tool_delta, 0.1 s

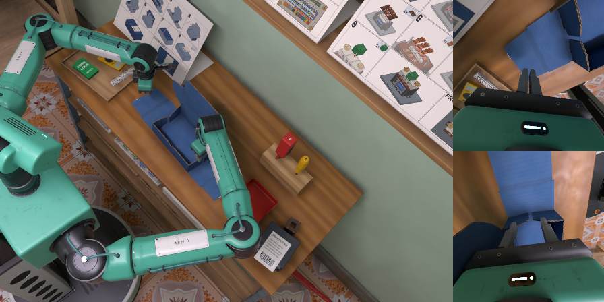R 106 1370 650, -1 100 1, -76 0 -65, 51. L -118 1364 888, 1 100 0, 1 0 -100, 4. Base. Camera 1446, 12 89 43, 99 -13 0

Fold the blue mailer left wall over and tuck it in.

R502502518499501500503 L487474520500499462499 B500500500
